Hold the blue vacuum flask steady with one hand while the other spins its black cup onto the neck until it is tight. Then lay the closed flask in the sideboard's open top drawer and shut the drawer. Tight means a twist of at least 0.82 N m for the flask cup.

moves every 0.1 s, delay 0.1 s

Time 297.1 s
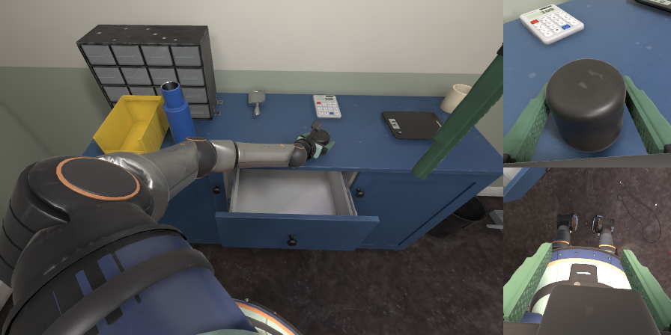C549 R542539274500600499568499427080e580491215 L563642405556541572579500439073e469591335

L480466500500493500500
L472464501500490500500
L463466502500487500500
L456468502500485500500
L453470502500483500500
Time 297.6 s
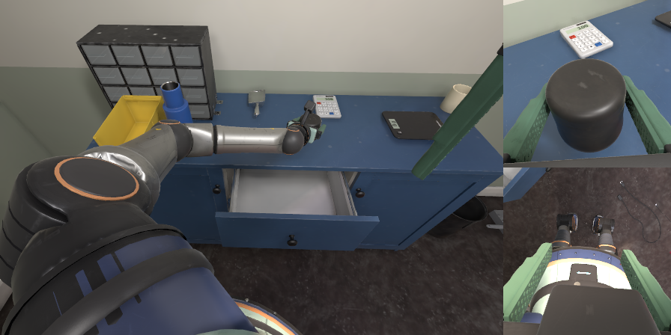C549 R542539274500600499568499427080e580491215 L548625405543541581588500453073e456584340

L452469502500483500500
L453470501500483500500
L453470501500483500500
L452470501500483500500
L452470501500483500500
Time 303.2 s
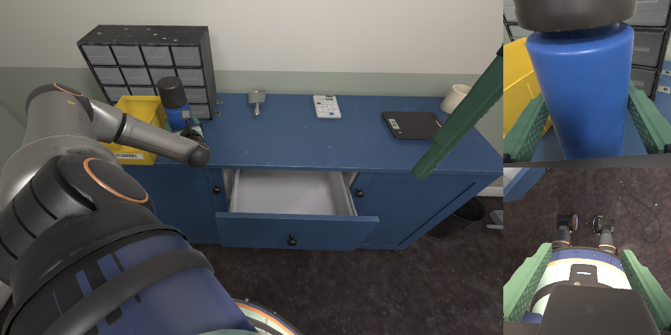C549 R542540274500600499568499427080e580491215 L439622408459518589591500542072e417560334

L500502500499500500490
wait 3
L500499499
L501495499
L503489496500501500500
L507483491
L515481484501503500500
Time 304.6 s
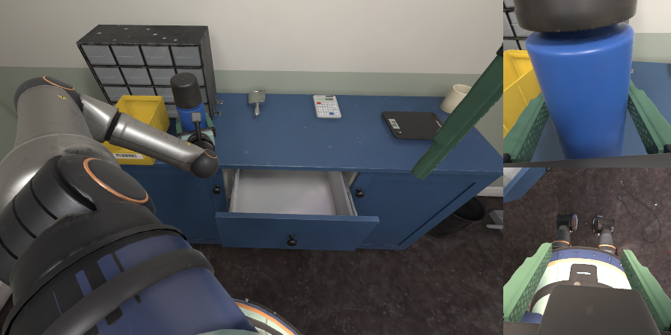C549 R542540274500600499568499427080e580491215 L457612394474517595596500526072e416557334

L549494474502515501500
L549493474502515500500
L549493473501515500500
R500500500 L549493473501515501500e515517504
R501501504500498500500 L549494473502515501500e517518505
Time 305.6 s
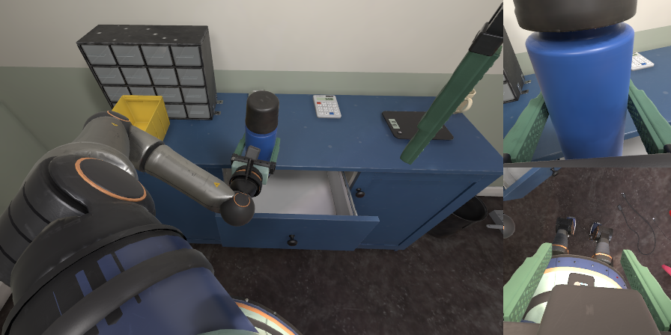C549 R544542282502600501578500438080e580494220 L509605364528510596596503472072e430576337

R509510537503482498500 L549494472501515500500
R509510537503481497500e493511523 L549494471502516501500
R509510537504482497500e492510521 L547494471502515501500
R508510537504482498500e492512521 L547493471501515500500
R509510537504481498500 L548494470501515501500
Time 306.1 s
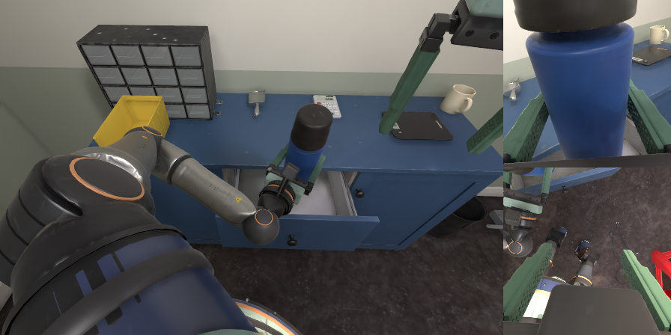C549 R549547302504600507595499468080e577500233 L536602348553508585584505447072e443585337

R509509537503482497500 L547494471502515501500e528506501
R508508533503484497500 L541495474501514500500e526502502
R506507527503486498500 L534495479501511500500e521502501
R504505519502490499500 L524497484501508501500
R502503512502494499500 L515497490500505500500
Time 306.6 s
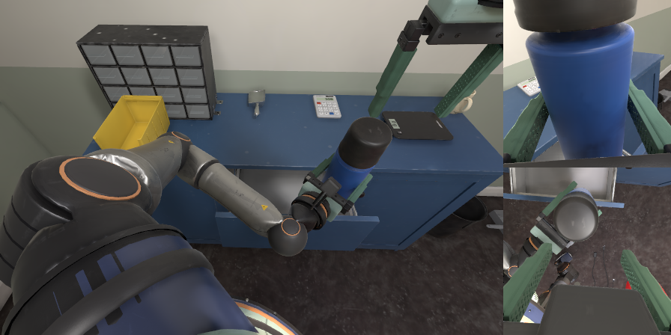C549 R553552319504599513600496497080e571508244 L557599334571506570570508429072e457589337

R501501506 L506498496
L502499499500501500500
R500500500500500500500
hold
L499499500
hold
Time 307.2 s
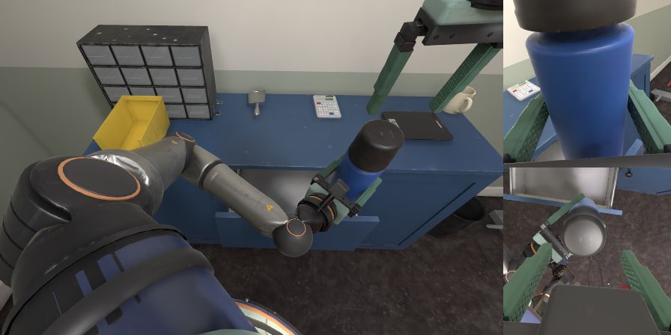C549 R553552322504599514600496501080e570510246 L560599333574507567567508426072e460589337

R499504500500499500500
R499509502500498500500
R499517504500497500500
R498524505500496499500
R498528505500494499500
R499531505500493499500
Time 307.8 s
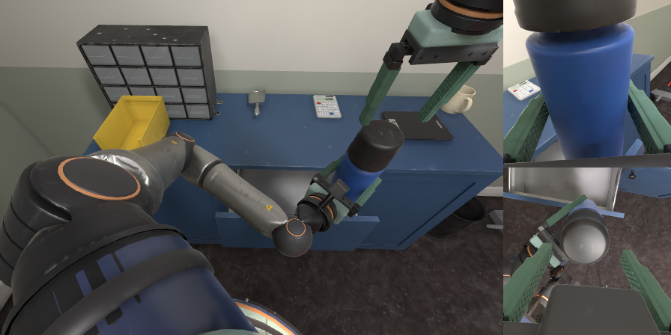C549 R553559323504599514600495505080e571513247 L560599333573507567567508426072e460589337

R501531505500493499500
R501529505500493499500
R501525504500494499500
R501520503500495499500
R501512502500497499500
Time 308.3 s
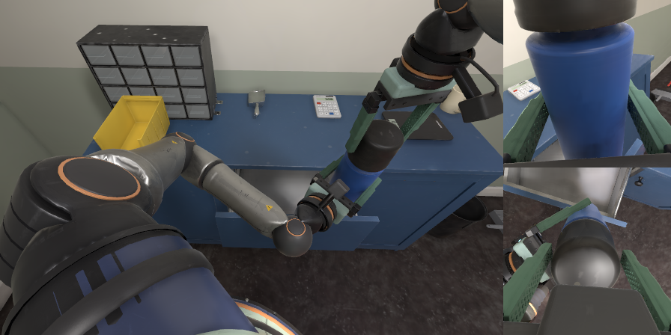C549 R553575326504599514598494518080e574520249 L560599333573507567567508426072e460589337

R500506500500498499460
R500503500500499500460
R500502500500500500460
R501501500500500500490
R500500500500500500490
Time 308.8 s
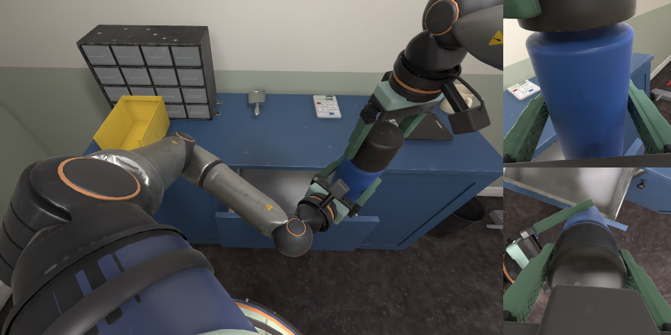C549 R553579326504599514597493522072e575522250 L560599333574507567567508426072e460589337

R501500500500500500490
hold
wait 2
R500501500500508501500
R500502500501518502500
R500502500501533504500
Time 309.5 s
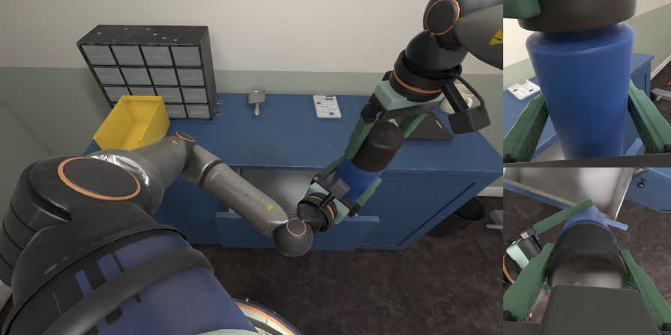C549 R553579326503599514598494518072e574522250 L560599333573507567567508426072e460589337

R500501500502547507500e497493499
R500501500503554508500
R499501500503554508500
R499502501503554508500
R499501502503554508500
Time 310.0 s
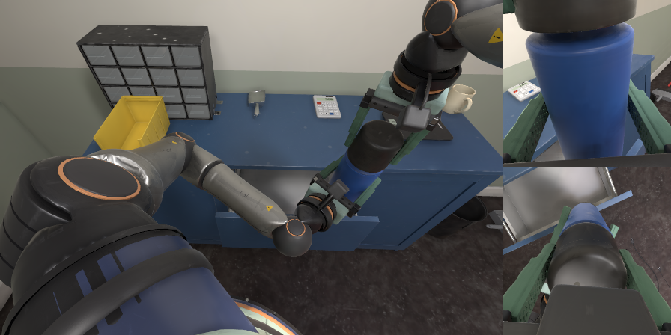C549 R553579326504599514580505440072e573519250 L560599333574506567567509426072e460589337

R498501502504555508500e496492498
R498501502504556508500
R498501502504555508500
R499501503505554508500
R499501503505554508500
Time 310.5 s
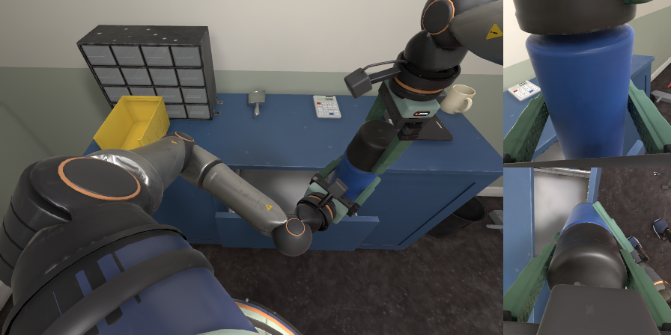C549 R553579326504599512490512401072e571517250 L560599333573506568567508426072e459589337

R499500503505555507500e494490497
R499500504505554507500
R499500504505555507500
R500500504505555506500
R500500504504555506500
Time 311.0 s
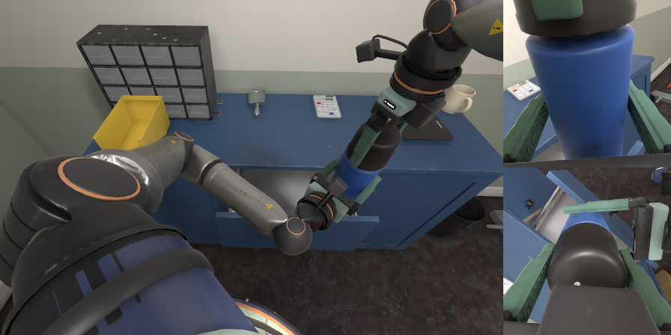C549 R553580326503599512411508456072e569513249 L560599334573506568567507426072e459589337

R501500503504555506500
R501501503504555506500
R502501503504555506500e498498500
R502500503503555506500
R502501503503556506500e500501501
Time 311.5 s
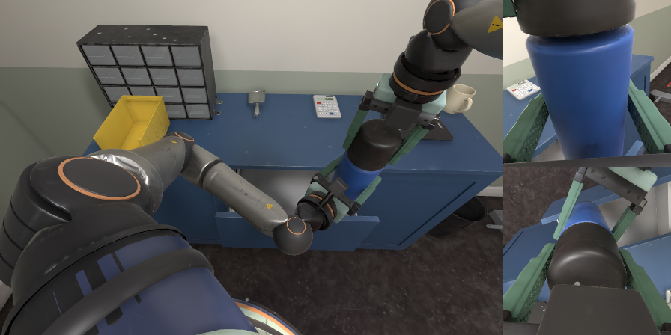C549 R553580326502599513415495552071e566511248 L560599333574507567567507426072e459589337

R501500503503555506500
R502501502503556506500e500500500
R502501502503555506500
R502501502503555506500e500501500
R502501501503554506500
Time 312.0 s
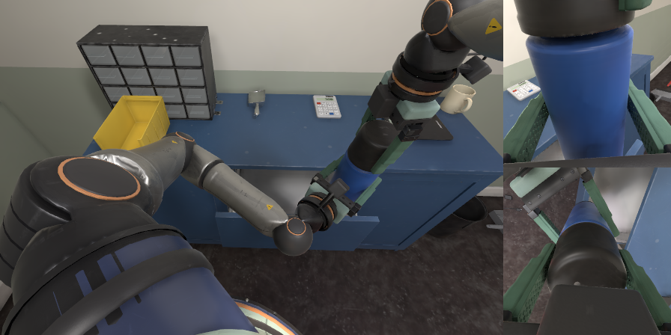C549 R553580326502599513501487599071e566511249 L560599333574507567567508426072e460589337

R502501501503556507500
R501500501503553507500
R501501501503546505500
R500501501502537504500
R500501502502527503500e491494499
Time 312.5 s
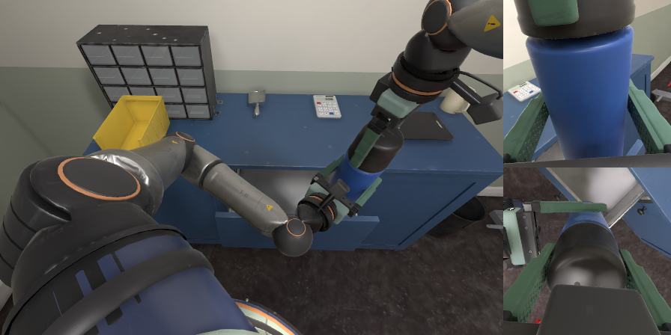C549 R553580326503599513582490556071e564509248 L560599333574506567567509426072e460589337

R500500502502519502500e489492499
R500500502502511501500
hold
hold
R500500501502501500510
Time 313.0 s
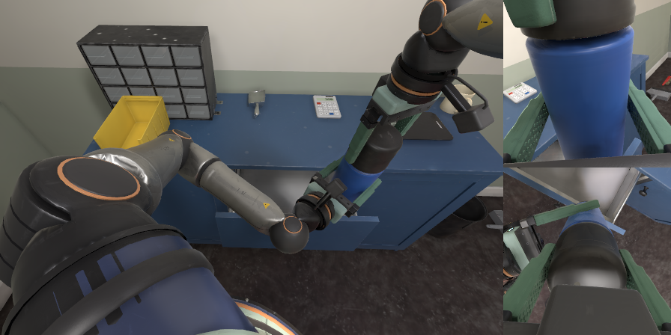C549 R553580326504599513593492535071e561507249 L560599332576507565564509424072e458588337

R500498501502498499500
R500494500501497499500
R499489499
R499480497500498500500
R499471495500496499500
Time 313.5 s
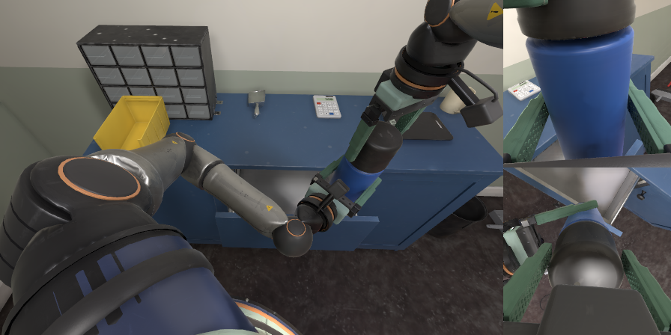C549 R553577326504599514592491539080e561506248 L560599333573506568567508426072e460589337

R502464490500494499500 L499501501499499499500
R506462485500493499500 L498503502497497499500
R512464479500493499500 L496505504494494498500
R517469475499493499500 L495507506491492496500
R518475475499494499500 L493509508489490495500
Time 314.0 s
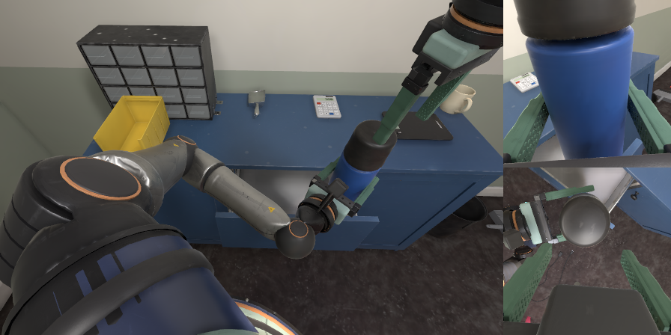C549 R557558318504599515586489549080e563498240 L559601334569509572572501430072e460591336

R517482478500495499500 L492510508488489495500
R513489483500496500500 L491512508487488495500
R508493489 L491512508486487494500
R504497495 L491512508487488494500
R501499499 L491512508487488494500
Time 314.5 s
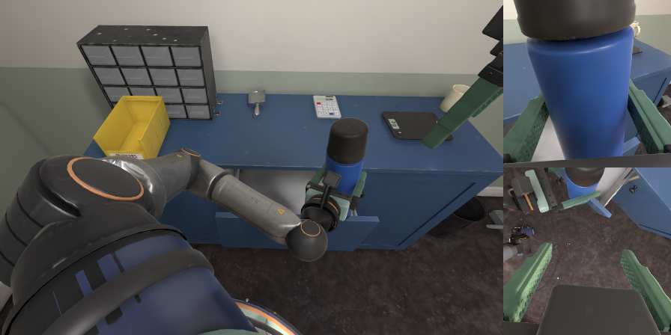C549 R564551310504599515583489555080e569492229 L554607339554522581584478450072e463596332

L491511508487488494500
L492511507487488495500
L492512507487488495500
L492512507487488494500
L491512506487488494500
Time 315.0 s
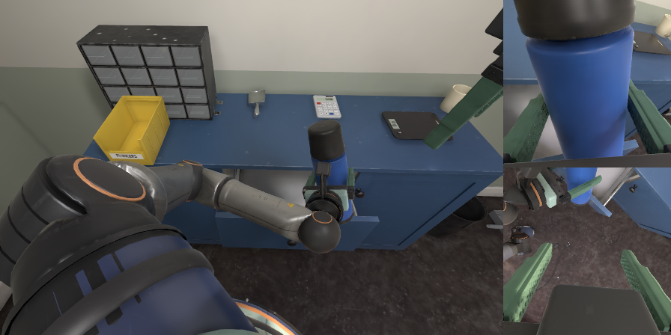C549 R564551309504599515583489555080e569492229 L550614343538538584589460478072e464600327

L491512506487488495500
L492512506487488495500
L492511507487488494500
L492511506487488494500
L492511505487488495500
